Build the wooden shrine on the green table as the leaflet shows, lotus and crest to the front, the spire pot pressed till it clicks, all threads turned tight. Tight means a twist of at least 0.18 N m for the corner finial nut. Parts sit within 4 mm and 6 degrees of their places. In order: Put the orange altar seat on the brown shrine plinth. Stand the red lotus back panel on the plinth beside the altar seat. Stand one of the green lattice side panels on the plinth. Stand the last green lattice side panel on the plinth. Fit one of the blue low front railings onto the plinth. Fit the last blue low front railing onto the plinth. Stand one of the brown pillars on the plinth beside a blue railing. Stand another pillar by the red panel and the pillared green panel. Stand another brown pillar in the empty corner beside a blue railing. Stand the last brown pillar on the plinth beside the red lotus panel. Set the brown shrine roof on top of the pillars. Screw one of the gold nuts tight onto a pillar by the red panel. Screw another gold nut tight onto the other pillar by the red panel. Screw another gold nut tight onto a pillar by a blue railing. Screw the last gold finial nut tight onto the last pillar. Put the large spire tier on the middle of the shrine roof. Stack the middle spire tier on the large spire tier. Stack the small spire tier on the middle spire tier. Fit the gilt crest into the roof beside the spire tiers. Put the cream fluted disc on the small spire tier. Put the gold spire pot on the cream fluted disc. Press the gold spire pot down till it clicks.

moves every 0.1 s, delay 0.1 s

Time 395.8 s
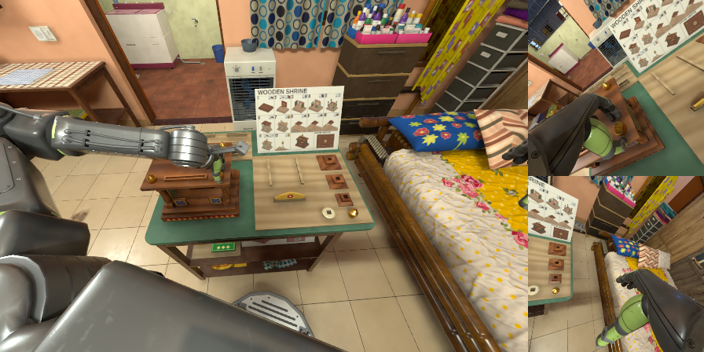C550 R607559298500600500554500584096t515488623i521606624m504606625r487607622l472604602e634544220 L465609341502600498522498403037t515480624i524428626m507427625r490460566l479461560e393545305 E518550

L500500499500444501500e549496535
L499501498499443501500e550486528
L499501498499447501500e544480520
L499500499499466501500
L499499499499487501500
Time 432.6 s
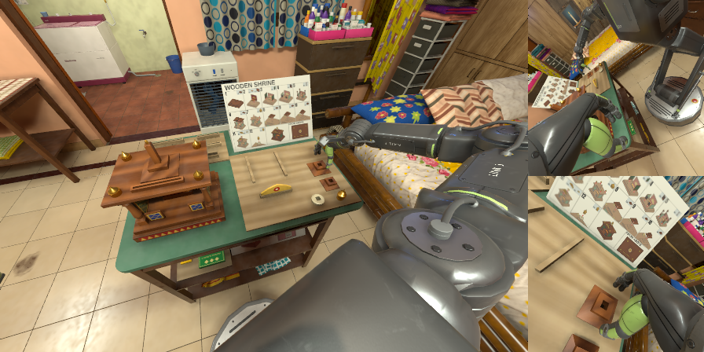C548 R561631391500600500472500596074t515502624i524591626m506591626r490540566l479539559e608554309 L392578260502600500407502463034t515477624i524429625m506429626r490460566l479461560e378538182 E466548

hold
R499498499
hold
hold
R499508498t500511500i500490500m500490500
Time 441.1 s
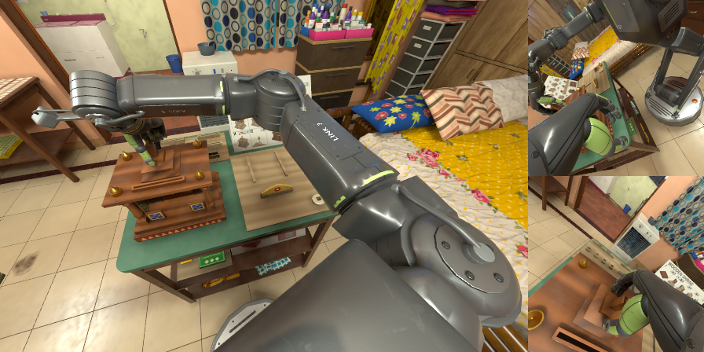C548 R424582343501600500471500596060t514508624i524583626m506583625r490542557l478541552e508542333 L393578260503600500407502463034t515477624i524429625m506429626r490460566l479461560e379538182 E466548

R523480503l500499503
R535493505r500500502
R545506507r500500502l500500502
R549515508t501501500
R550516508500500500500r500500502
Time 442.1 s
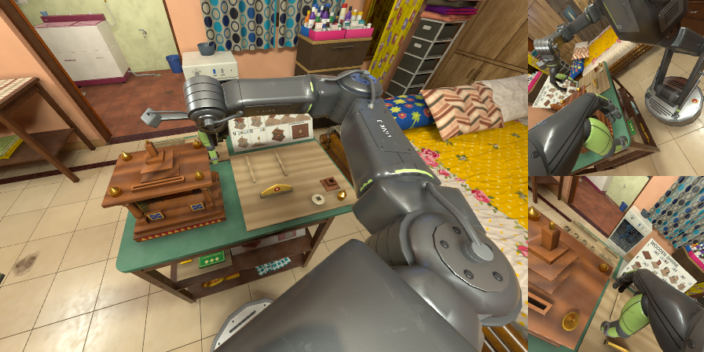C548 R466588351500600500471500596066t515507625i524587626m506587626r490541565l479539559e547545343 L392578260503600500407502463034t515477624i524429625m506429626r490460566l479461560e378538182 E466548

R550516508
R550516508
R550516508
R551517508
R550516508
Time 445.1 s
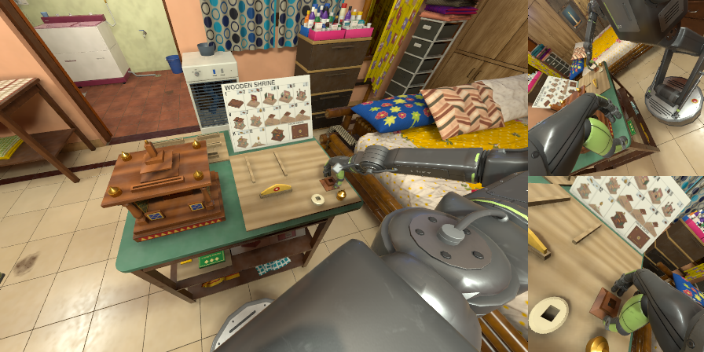C548 R567638368500600500471500596044t515517625i524576626m506575626r490540566l479539559e617551294 L392578260502600500407502463034t515477624i524429625m506429626r490460566l479461560e377538182 E466548

Ri500494500m500494500
Rt500503500i500495500m500496500
Rt501512497i499491498m500492497r500500499l500500499
R499498500t502527491i498485496m499486494r500500497l500500497
R499488499t503532488i498485495m499485493
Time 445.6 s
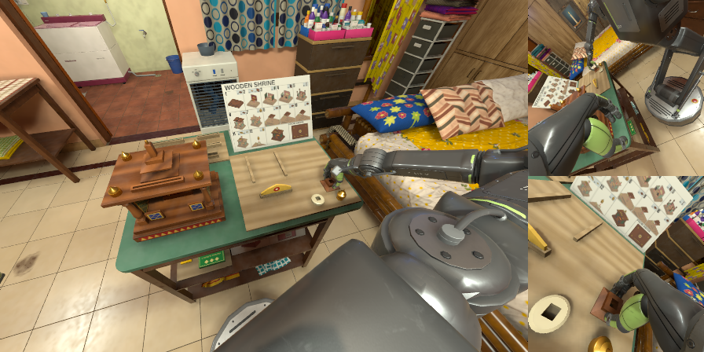C548 R567640368500600500471500596032t515522625i524569626m507569625r490540565l479539559e617552295 L392578260502600500407502463034t515477624i524429625m506429626r490460566l479461560e377538182 E466548

R496477499t503529490i498487496m499487495r500500497
R488471497t503527491r500500497l501501498e504500491
R478470495l501501498
R467471494t502525492m500488495r500500497l501501498
R458473493t502523493i499488497m500489496r500500497l500500498
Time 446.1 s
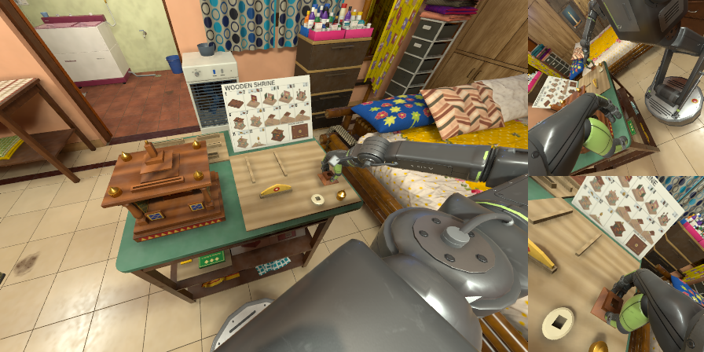C548 R560628366500600500471500596031t515524624i523569625m506569625r490540561l479540555e618551292 L392578260502600500407502463034t515477624i524429625m506429626r490460566l479461560e377538183 E466548

R452473493t502522494l500500498
R452474492t502521494i499489497m500490496r500501497l500500498
R452474492t502520494l500501498
R452473492m499490497
R452473492r499501499
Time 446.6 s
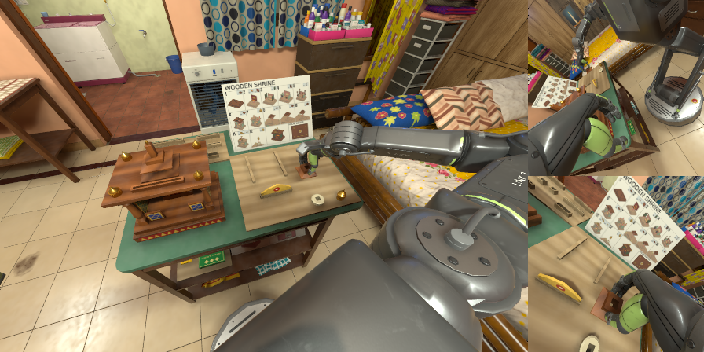C548 R535614362500600500471500596031t515524624i524569625m507569625r490541557l479541552e612553303 L392578260502600500407502463034t515477624i524429625m506429626r490460566l479461560e377538182 E466548

R452473491499500501500t502525492i498487496m499488496l500501499
R452473491t502528491i498486496m500487495r500502499
R452473492
R452473492t503528491e458492537 Le500501500
R453473492
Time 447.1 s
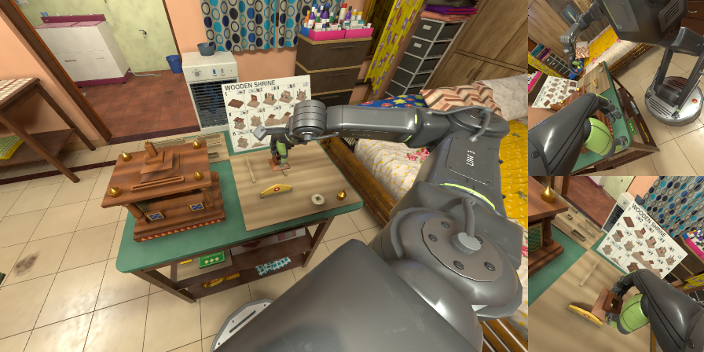C548 R509600358499600499471501596031t515524624i523569625m506569625r490543556l478542551e597553323 L392578260502600500407502463034t515477624i524429625m506429626r490460566l479461560e378538182 E466548

R453472491t503527491
R453473491
R453473491t503525492i499487496m499488495
R453473491
R453473491m499488496
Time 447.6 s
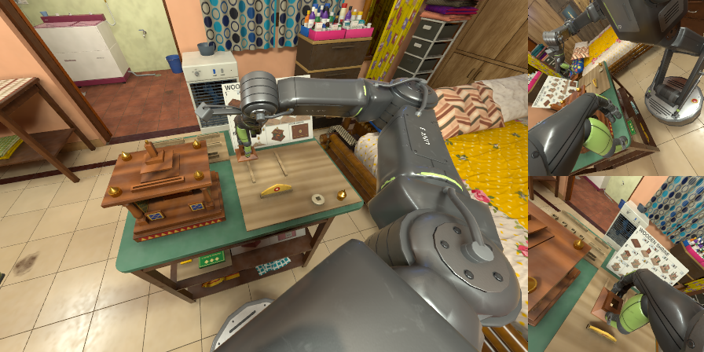C548 R486587353499600499471501596031t515524624i523569625m506569625r490543556l478542551e571547338 L392578260502600500407502463034t515477624i524429625m506429626r490460566l479461560e378538182 E466548

R453473491e450481508
R454473492t503526492
R453472492
R454473491
R454473491
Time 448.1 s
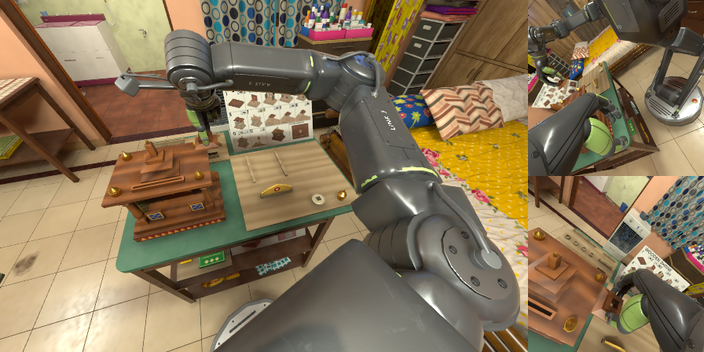C548 R458571348500600499471501596031t515524624i524569625m506569625r490543556l478542551e544537341 L392578260502600500407502463034t515477624i524429625m506429626r490460566l479461560e378538182 E466548

R454473492500500501500
R454473492
R457474492
R461479493500500501500
R469492494
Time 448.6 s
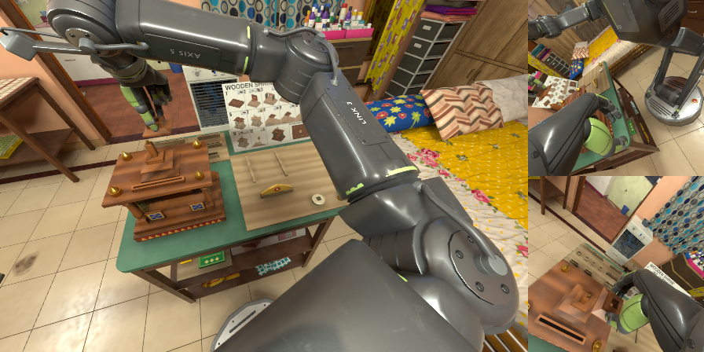C548 R434558344500600499471501596031t515524624i524569625m506569625r490543556l478542551e518528334 L393578260502600500407502463034t515477624i524429625m506429626r490460566l479461560e378538182 E466548

R477506496
R489514498
R497515500
R501510500
R502504500
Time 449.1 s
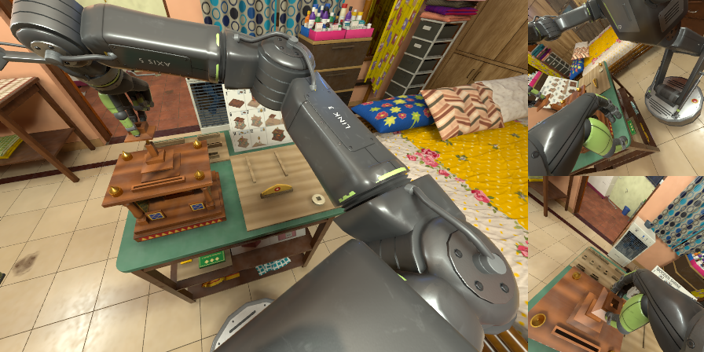C548 R425562343499600498471501596031t515524624i524569625m506569625r490543556l478542551e508529330 L393578260502600500407502463034t515477624i524429625m506429626r490460566l479461560e378538182 E466548

hold
hold
hold
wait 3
R503499499
hold
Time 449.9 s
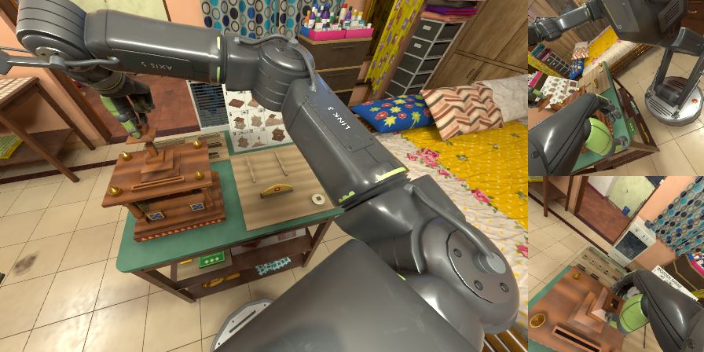C548 R425563343499600499471501596031t515524624i524569625m506569625r490543556l478542551e509530331 L393578260502600500407502463034t515477624i524429625m506429626r490460566l479461560e378538182 E466548

R503499500
hold
hold
hold
R501504500501499500500
R501509501502498500500
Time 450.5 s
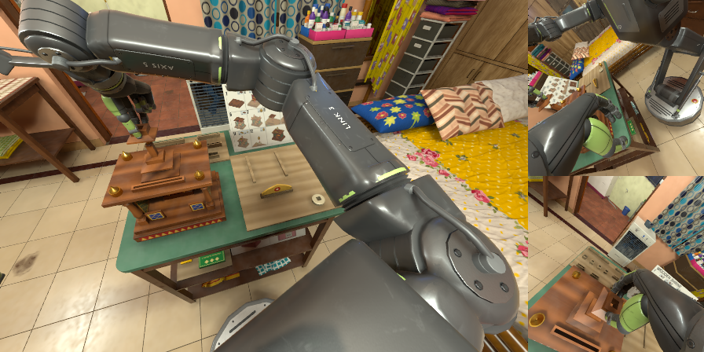C548 R425563343499600499471501596031t515524624i524569625m506569625r490543556l478542551e509530331 L393578260502600500407502463034t515477624i524429625m506429626r490460566l479461560e378538182 E466548

R501510501
R501508501501500500500
R502507500
R502507499
R502507500
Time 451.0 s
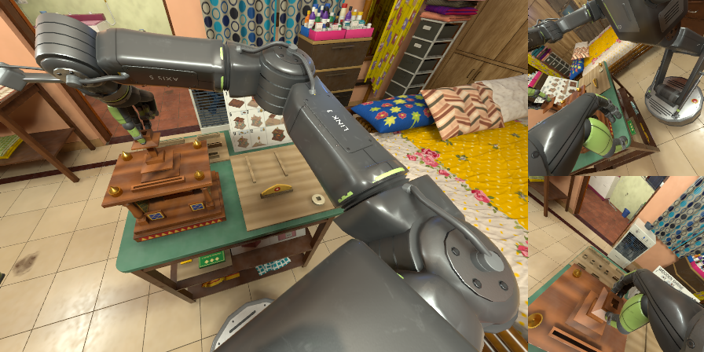C548 R425568343499600501470499595031t515524624i524569625m506569625r490543556l478542551e509532332 L393578260502600500407502463034t515477624i524429625m506429626r490460566l479461560e378538182 E466548

R501506500
R501504500
hold
hold
hold
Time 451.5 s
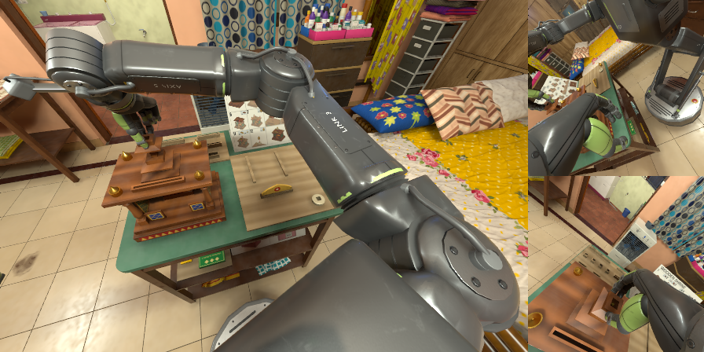C548 R425571343499600501470499595031t515524624i524569625m506569625r490543556l478542551e509533332 L393578260502600500407502463034t515477624i524429625m506429626r490460566l479461560e378538182 E466548

R502508499
R502517499
R502520500
R502517500
R502509499
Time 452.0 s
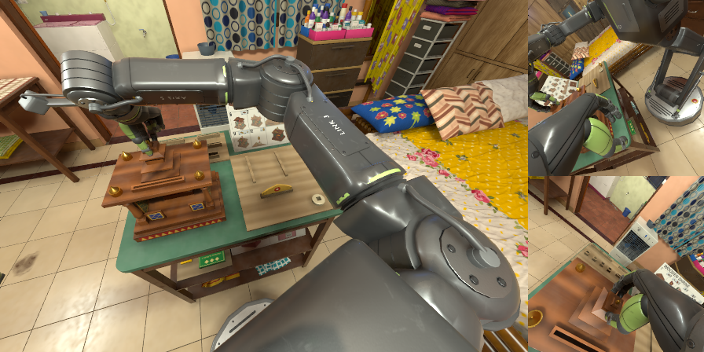C548 R425578343499600501470499595031t515524624i524569625m506569625r490543556l478542551e510536333 L393578260502600500407502463034t515477624i524429625m506429626r490460566l479461560e378538182 E466548

hold
hold
Rt501520495i499490498m500490497
Rt500507499i500496499m500497499
R502499500t500499500i500501500m500501500
R501497500t500497500i500503500m500503500
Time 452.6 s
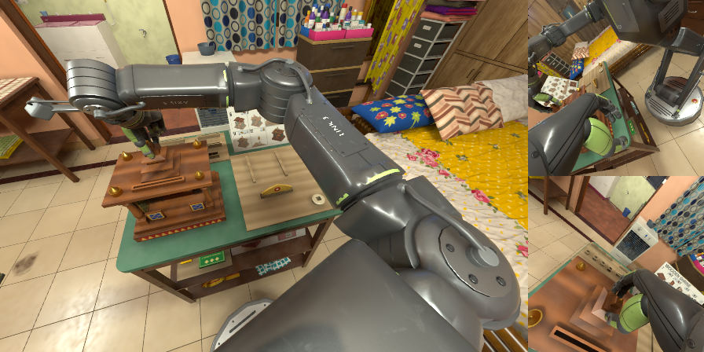C548 R425579343499600501470499595031t515523624i524570625m506569625r490543556l478542551e510537333 L393578260502600500407502463034t515477624i524429625m506429626r490460566l479461560e378538182 E466548

R501488500t500495500i500505500m500505500
R503477500t500494500i500507500m500507500r500498504l500498504
R511471501i500504500m500505500r500499504l500499503
R521473502t500498500m500502500r500498507l501498506
R534490504
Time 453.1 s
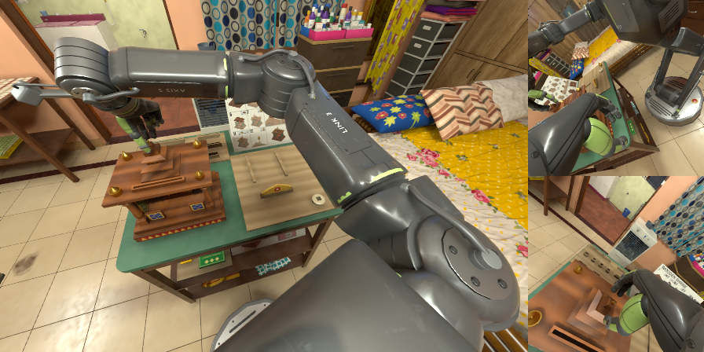C548 R427572343499600501470499595045t515517624i524577625m506577625r490542559l478540553e511534333 L393578260503600500407502463034t515477624i524429625m506429626r490460566l479461560e379538182 E466548

R544511506r499500504l500500503
R548524507r500500502l500500502
R549528507r500500502l500500502
R549528506500501499500
R548528505
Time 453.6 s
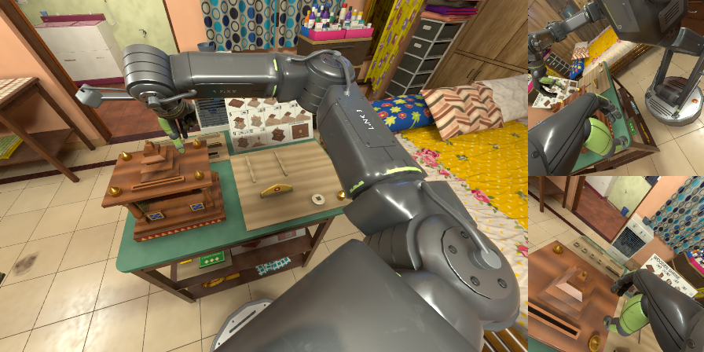C548 R448577347499600501470499595046t515516624i524577625m506577625r490541565l478540558e532537340 L393578260502600500407502463034t515477624i524429625m506429626r490460566l479461560e378538182 E466548

R548528506r500499501
R548528506
R548528506
R549529506
R549529506
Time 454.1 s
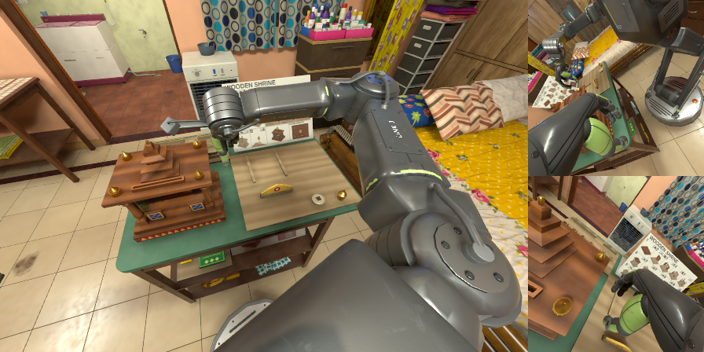C548 R473593350499600501470499595046t515516624i524577625m506577625r490540566l478540559e557546342 L392578260503600500407502463034t515477624i524429625m506429626r490460566l479461560e378538182 E466548

R548528506
R548528506500501499500
R548528506
R545527506
R541527505
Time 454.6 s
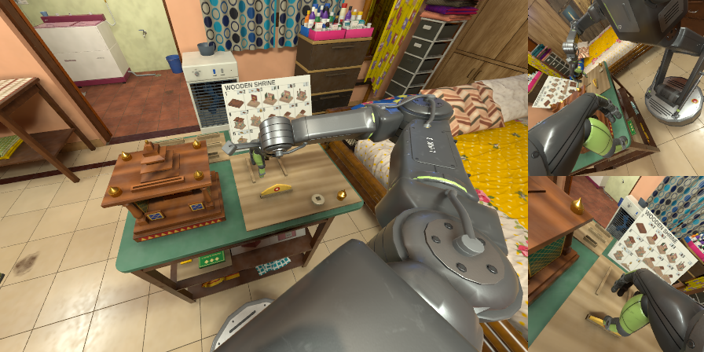C548 R498608354500600501471499596046t515516624i524577625m506577625r490540566l478540559e583553333 L392578260502600500407502463034t515477624i524429625m506429626r490460566l479461560e378538182 E466548

R531527504
R521527503
R511524501
R504518500
R501510500
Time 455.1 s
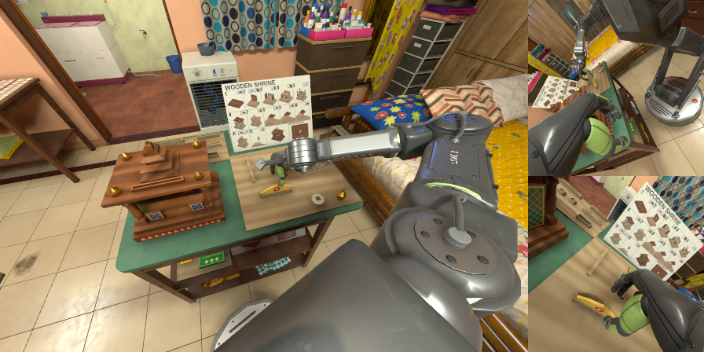C548 R513623356500600501471500596046t515516624i524577625m506577625r490540566l478540559e595557324 L392578260502600500407502463034t515477624i524429625m506429626r490460566l479461560e377538182 E466548

R500504499
R500501499
hold
hold
hold
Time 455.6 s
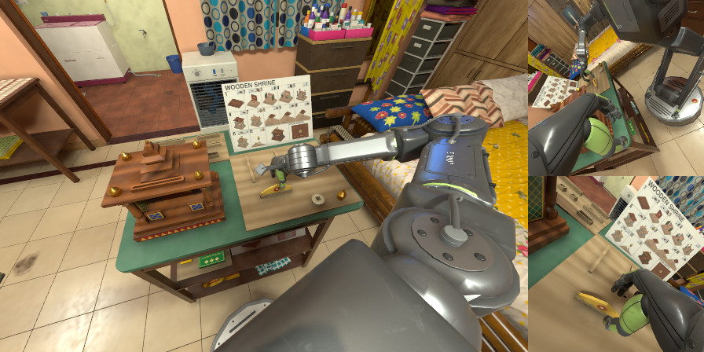C548 R513626356500600501471499596046t515516624i524577625m506577625r490540566l478540559e595558324 L392578260502600500407502463034t515477624i524429625m506429626r490460566l479461560e378538182 E466548

hold
hold
R499499499
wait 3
R499507498499500500500t500512500i500489500m500489500
R498516497t500504500i500498500m500498500
